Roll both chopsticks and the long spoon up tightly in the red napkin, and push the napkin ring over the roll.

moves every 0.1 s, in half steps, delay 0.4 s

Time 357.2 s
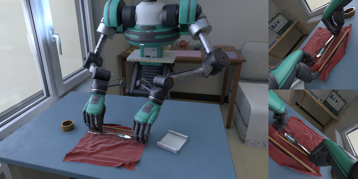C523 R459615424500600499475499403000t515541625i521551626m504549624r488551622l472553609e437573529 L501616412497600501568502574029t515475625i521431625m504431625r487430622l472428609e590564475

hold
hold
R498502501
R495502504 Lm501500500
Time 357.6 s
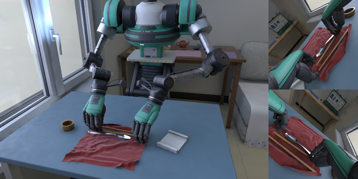C523 R459615424500600500475500403000t514542624i521551625m504549624r488551622l472553609e437573529 L501616412497600501568502574029t515475624i521431625m504431625r487430622l472428609e590564475

R491504505
R489504506
R488502507
R488502509
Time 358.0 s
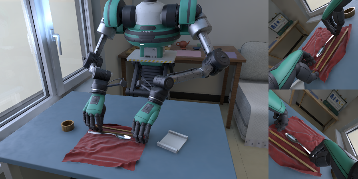C523 R458615424500600500475500403000t514542624i521551626m504549624r488551622l472553609e436573529 L501616412496600501568502574030t515476624i521431625m504431625r487430622l472428609e590564475

R488504509i500494498r500498500l501499500
R488504507i500493498r500496500l501496500
R488502507t501503499i500495499
R488502509
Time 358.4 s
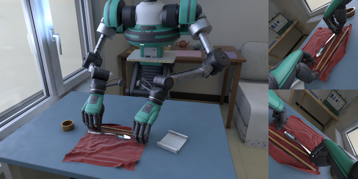C523 R456615426500600500475500403000t514542624i521551626m504549624r488551622l472553609e435573531 L501616412496600501568502574030t515476624i521431625m505431625r487430622l472428609e590564475

R488504509l500499500 Lt500502501
Lm499500500
hold
hold
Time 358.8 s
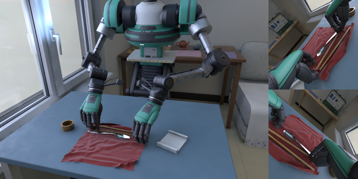C523 R454615427500600500475500403000t514542624i522550626m504549624r488548622l473549609e433573532 L501616412496600501568502574030t515476624i521431625m505431625r487430622l472428609e590564475

Rt501504498
hold
Ri500498499
Rt501504499
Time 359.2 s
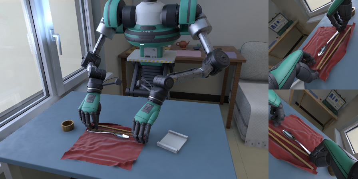C523 R453615428500600500475500403000t514541624i522549625m504549624r488547622l472549609e433573533 L501616412496600501568502574030t515476625i521431625m504431625r487430622l472428609e590564475

hold
Rm500501501
hold
R496502501
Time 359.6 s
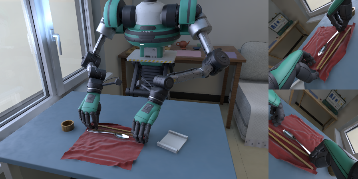C523 R453615428500600500475500403000t514540624i522549625m504549624r488547622l472549609e433573533 L501616412497600501568502574030t515476625i521431625m504431625r487430622l472428609e590564475

R494502502
R491502504t500504499
R489502504t500504498
R488502502 Lt500502500
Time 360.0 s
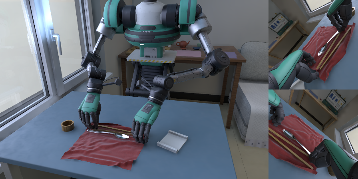C523 R453615428500600500475500403000t514540624i522548625m504548624r488547622l472549609e433573533 L501616412496600501568502574030t515476625i521431625m504431625r487430622l472428609e590564475

R488502502t501508497i499497499m500501500
R489502504
R491502504
R493500503
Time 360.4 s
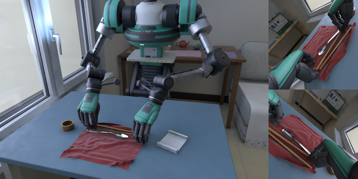C523 R451615429500600500475500403000t514539624i522548625m504548624r488547622l472549609e432573534 L501616412496600501568502574030t515476625i521431625m504431625r487430622l472428609e590564475

R496502501t502508498i499496498
hold
hold
Rm500500501
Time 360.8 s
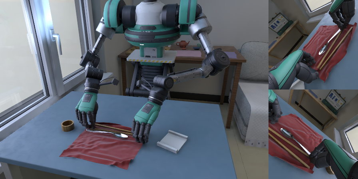C523 R450615429500600500475500403000t514541624i521549625m504549624r488547622l472549609e431573535 L501616412496600501568502574030t515476624i521431625m504431625r487430622l472428609e590564475

hold
hold
hold
hold
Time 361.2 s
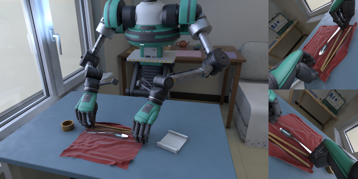C523 R449615429500600500475500403000t513540624i521548625m504549624r488547622l472549609e431573535 L501616412496600501568502574030t515476624i521431625m504431625r487430622l472428609e590564475

hold
R500498500t502508498i500497499 L500486500
R500496500t502506499i500499500m500502501r500502500l500502500 L503466501
R499494498t502499500i500507501m500508501r500508500l500506500 L507454497t501500500
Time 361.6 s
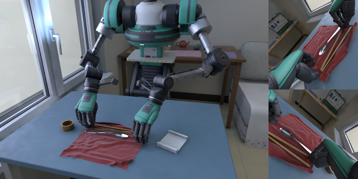C523 R449615429500600500475500403000t513540624i521548625m504548624r488547622l472549609e431573535 L501616412496600501568502574030t515476624i521431625m504431625r487430622l472428609e590564475

R499490498t502500500i500508502m500505501r500507500l499506500 L516456498500494500500t500499500
R504480494t501494500i500509500m500509500r500511500l499510500 L537462495500482500500
R508472488t501499500i500505500m500501500r500503500l500504500 L557468493500470500500
R519470482t500494500i500507499m500506500r500506500l500507500 L569470491502464499500
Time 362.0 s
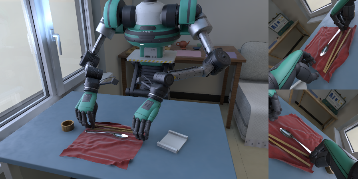C523 R449615429500600500475500403000t514541624i521550625m504551625r488549622l473551609e431573535 L502610412497600501568502574031t515477625i521431625m504431625r487430622l472428609e592563474

R530474478500502500500t500492500i500509499m500508500r500507500l500508500 L574470492502462499500
R545482472500504500500i500508500m500508500l500508500 L574470492502462499500
R559490469502506499500r500505500l501506500 L569472491502466499500
R563492468502506499500 L543484495502478499500
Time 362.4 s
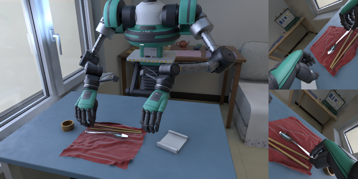C523 R451610427500600500475500403005t515537624i521556626m504557625r488558622l472559609e432572532 L512603410496600501552501585030t515476625i521431625m504431625r487430622l472428609e599561476

R559492469502506499500 L514494497
R538494481 L500500500499500498500
hold
hold
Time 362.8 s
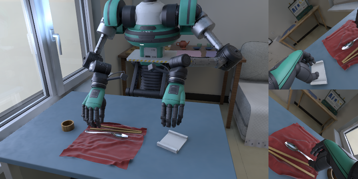C523 R463607421501600501472501404020t515530624i521564626m504565625r488565622l473567609e440572523 L526597408496600501530500595030t515476625i521431625m504431625r487430622l472428609e606559479

hold
hold
hold
R500502500
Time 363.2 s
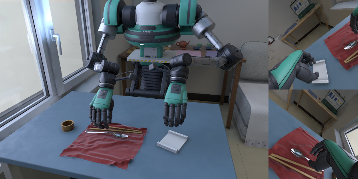C523 R468606418501600502470502405020t515529624i521564626m504565625r488565622l473567609e443571520 L526597408497600501530500595030t515476625i521431625m504431625r487430622l472428609e606559479

hold
hold
R500500500
hold
hold
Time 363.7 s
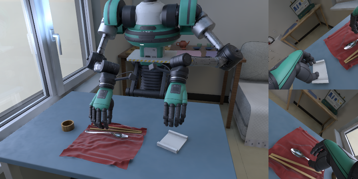C523 R468607418501600501470502405020t515529624i521564626m504565625r488565622l473567609e443571520 L526597408497600501530500595030t515476625i521431625m504431625r487430622l472428609e606559479

R508506516500496500500t500497500i500503500m500502500r500503500l500503500
R519512533500494500500r500502500l500502500
R523516538500494500500t500495500i500505500m500505500r500505500l500505500
R519518533500494500500l500503500
R512522521
R509526512500498500500
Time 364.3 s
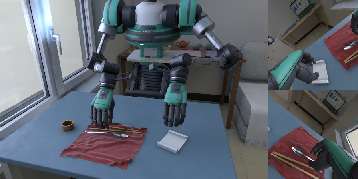C523 R470608421501600501472502404024t515527624i521566626m504566625r488567622l473569609e443573523 L526597408497600501530500595030t515476625i521431625m504431625r487430622l472428609e606559479

R504528505
R501522502t500502500i500498500m500497500r500497500l500498500e497500503
R500512500500502500500t501505500i500497500m500499500
R499502498500504500500t500503500m500498500r500498500
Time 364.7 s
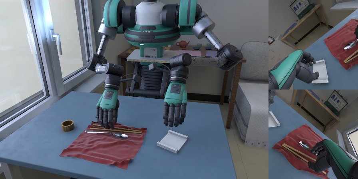C523 R473613427501600501475501403031t515524624i521570626m504570625r488571622l473572609e443575527 L526597408497600501530500595030t515476625i521431625m504431625r487430622l472428609e606559479

R499500496500504500500r500495500l500495500
R499500496t500504499i500497499m500498500r500494500l500493500
R499500496500504500500r500494500
hold
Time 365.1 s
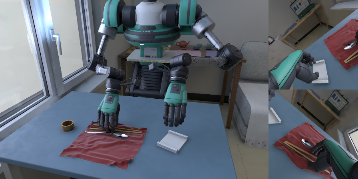C523 R473616427501600501474501403025t515528624i521567626m504568625r488568622l473570609e443575527 L526597408497600501530500595030t515476625i521431625m504431625r487430622l472428609e606559479

R499500498500504500500i500499500
R499500496
R499498496
R499498496t500501500i500499500m500499500r500499500l500499500
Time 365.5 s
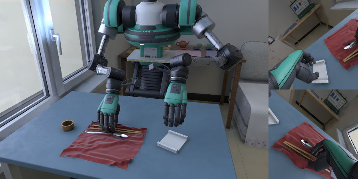C523 R473616426501600501472501404019t515531624i521564625m504566625r488562622l473564609e443575527 L526597408497600501530500595030t515476625i521431625m504431625r487430622l472428609e606559479

R499500496
R499500496
Rt500501500i500499500r500499500l500499500
hold
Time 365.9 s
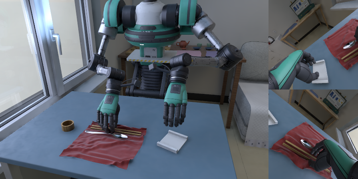C523 R472616425500600501470501404019t515531623i521564625m504566625r488561622l473563609e444575526 L526597408497600501530500595030t515476625i521431625m504431625r487430622l472428609e606559479

Rt500501500m500499500
Rt500501500i500499500r500499500
hold
Rt500499500i500501500r500501500l500501500
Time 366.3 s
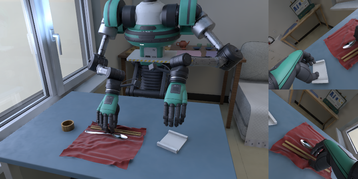C523 R472616425501600501470501404016t515532623i521563625m504565625r488560622l472562609e444575526 L526597408497600501530500595030t515476625i521431625m504431625r487430622l472428609e606559479

R500496500t500497500i500502500m500501500r500505500l500504500
R499478503t500495501i500503501r500507500l500506500
R496462506i500503501m500502501 L498500501t500499500
R484464515l500503500 L490502508
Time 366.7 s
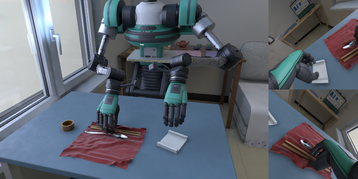C523 R472616425501600501470501404015t515533624i521562625m504564625r488559622l472562609e444575526 L526597408497600501530500595030t515476625i521431625m504431625r487430622l472428609e606559479

R468474529t500498500m500501500l500502500 L477508517t500498500r500501500l500501500
R446484544r500501500 L457516533499500498500t500499500i500501500m500501500
R432490553i500501500m500501500 L440520546499500496500t500499500r500502500e464520496
R426492560m500501500 L432522551t500495499i500502500e458522497
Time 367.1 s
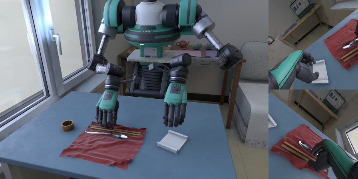C523 R471610426500600501470501404022t515528624i521566626m504566626r488566622l472568609e442575526 L525598409497600501530500595030t515476625i521431625m504431625r487430622l472428609e606560479

R431492556 L430522552499500498500t500499500m500502500l500501500e452524499
R460494534 L432524551501500497500t500496499i500502500m500501500
R487498511 L438522547500500496500t500501500i500501500
L462512529499500498500
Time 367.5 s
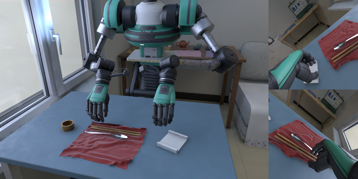C523 R457607437501600501470501405024t515527624i521566626m504567625r488567622l472569609e432575538 L514602418498600500530500595027t515474624i521432625m504432625r487432622l472429609e599564478

L486504509
hold
hold
R499512498i500498499r500499500l500499500 L500510500t500499500i500501500m500502500r500502500l500502500
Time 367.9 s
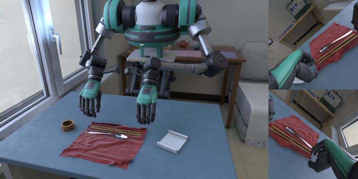C523 R452606441501600501470501404025t515527624i521567626m504567625r488567622l472569609e428574543 L501606427500600500530500595024t515472624i521434625m504433625r487432622l472430609e589568479

R499524496t500504499i500496499m500499500r500497500l500497500 L499522498t500497500i500502500m500501500r500504500l500504500
R499528496499500498500t500502500i500497500m500498500l500498500 L499528496501500502500t500499500m500502500r500502500l500502500
R500526494t500502500i500499500m500499500r500496500l500497500 L499526496t500498500i500502500r500503500l500504500
R500526494t500502500i500499500m500499500r500498500 L499526496t500492498i500505499m500503500
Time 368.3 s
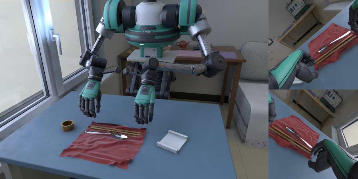C523 R452607441501600501470501404024t515527624i521566626m504567625r488567622l472569609e428574543 L501607427500600500530500595024t515473624i521434625m504433625r487432622l472430609e589569479

R499524496499500498500t500502500m500497500 L499524496499500503500t500498500i500502500m500503500
R499516498t500502500i500498500m500499500 Lt500495499i500504499m500502500
Rt500500501i500499500m500498500 L501504502t500503501i500500501m500501500
Rt500501500 L501500502t500497500i500502500m500501500r500505500l500504500
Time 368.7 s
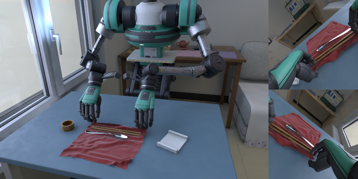C523 R452614440501600501470501404020t515530624i521563625m504565625r488563622l472566609e429575543 L501613426499600501530500595018t515469624i521437625m504435625r487436622l472435609e589570481

Rt500503500i500499500m500498500 Lt501490497i500505498m500503499r500506500l500505500
Rt500501500i501500500m500499500 Lt500501501i500499500m500501500r501500500l500499500
Lr500497500
Ri500501500 Lm500499501r500496500
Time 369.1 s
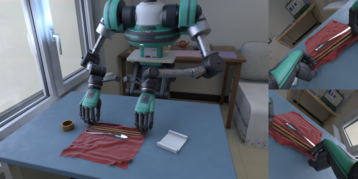C523 R452616440502600501470501404017t515531624i521562625m504563625r488563622l472565609e430575544 L501615426498600500530500595014t515467624i521439625m504437625r487438622l472436609e589570481

hold
hold
R500500500 L500500500
R500504500 L500504500
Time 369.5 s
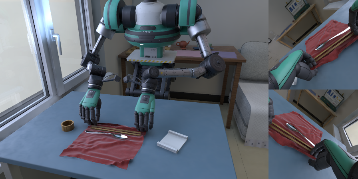C523 R452616440502600501470501404015t515532624i521562625m504562625r488563622l472565609e430575544 L501615426498600500530500595014t515468625i521438625m504438625r487438622l472436609e589570481

R500506500 L500508500
R500508500 L500508500
R500508500 L500506500
R501508502 L500508500
R501510502 L500510500
Lt500501500m501499500
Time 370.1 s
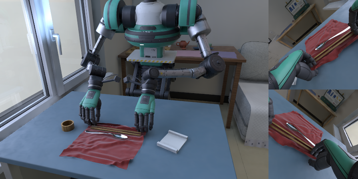C523 R451617440502600501470501404015t515532624i521562625m504562625r488563622l472565609e430576544 L501616426498600500530500595015t515468625i521438625m504438625r487437622l472435609e589570482

Rt500499500
Rm500501501
Lt500501500m500499500
Rt500504500i500496500m500497501r500495500l500495500 L500508500t500495500i500505500m500504500r500505500l500505500
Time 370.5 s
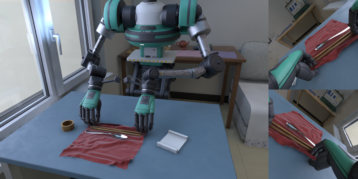C523 R452617440502600500471501404014t515532624i521562625m504562625r488563622l472565609e430576544 L501616426498600500530501595015t515468625i521438625m504438625r487437622l472435609e589571482

R500508500
Ri500496500m500496500r500495500l500495500 L502506499i500505500m500505500r500505500
R500508500t500505500i500496500m500496500r500495500l500495500 Lt501493500i500505500m499505500r500506500l501505500
Rt500505500i500496500m500496500r500495500l500495500 Li500505500m499505500r500505500l501505500
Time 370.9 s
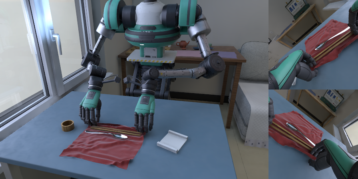C523 R451617440502600500471501404015t515532624i521562625m504561625r488563622l472565609e430576544 L500616426498600500530501595015t515468624i521438625m505438625r487437622l472435609e589571482

R498506501t500505500i500496500m500496501r500495500l501495500 Lt500493499i500506500m500505500r500506500
Rt500507499i500495500m500496500r500494500l501495500 Lt500492499i500506499m500505500r500506500l500505500
Rt500507499i500495500m500496500r500494500l500495500 Lt500492499i500506499m500505500r500506500l500504500
Rt500506500i500495500m500496500r500495500l500495500 L501506497t500492499m500505500l500504500
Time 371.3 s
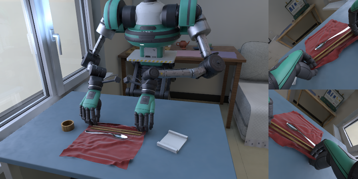C523 R452617440502600500471501404007t515535625i521557625m504556625r488556622l472558609e430576544 L501616426498600500530500595006t515465625i521445626m504444625r487444622l472442609e589571482

Rt500506500i500495499m500496501l500496500 Lt500491499m500504500l500504500
Rt500507499i500494498m500496500 L501506497t501492497m500502499
Rt500508498i500495499m500499500 Lt502483494i499509497m501504498
Rt501516494i499491497m500497498 Lt502475490i498513495m501506497
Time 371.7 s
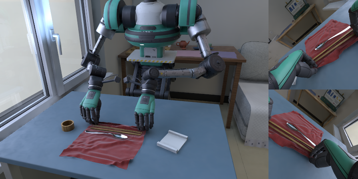C523 R452617440502600500471501404000t515539625i521552626m504551625r487549622l472552609e430576544 L501616426498600500530500595000t515462626i521449626m504450626r487451622l472448609e589571482

Rt502524490i498487495m500495497 Lt503473489i498514494m501507496
Rt503527489i498486494m501494497
Rm501494497
hold
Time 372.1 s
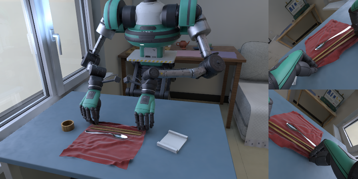C523 R452617440502600500471501404000t515539626i522551626m504549626r487547622l472549609e430576544 L501616426498600500530500595000t515461626i522450626m504451626r487453622l472451609e589571482

hold
hold
hold
R501502502 L502500499
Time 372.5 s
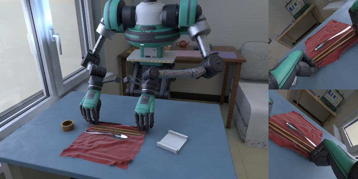C523 R452617440502600500470501404000t515541625i521551626m504549625r487547622l472549609e430576544 L500616426498600500530501595000t514460626i521449626m504451625r487453622l472451609e589571482

R501496504 L503494501
R502492506 L504492505
R504488509 L504490509
R504490516 L506492515
R506494521 L507494519
R504498522 L505496519
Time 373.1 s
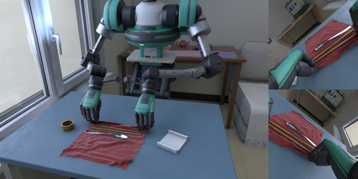C523 R452616440502600501471501404000t515541625i521551626m504550626r487547622l472549609e430576544 L501615426498600500530500595000t514460626i521449626m504451625r487453622l472451609e589571482

R504498522 L505498519
R507498523 L508498521
R506496521 L507498519
R503498514 L504498511
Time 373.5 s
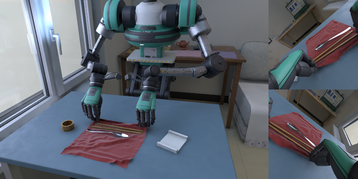C523 R453614444502600501470501405000t515541625i521551626m504550626r487547622l472549609e429576547 L502614430498600500530501595000t514460626i521449626m504451625r487453622l472451609e591571483

hold
hold
hold
hold
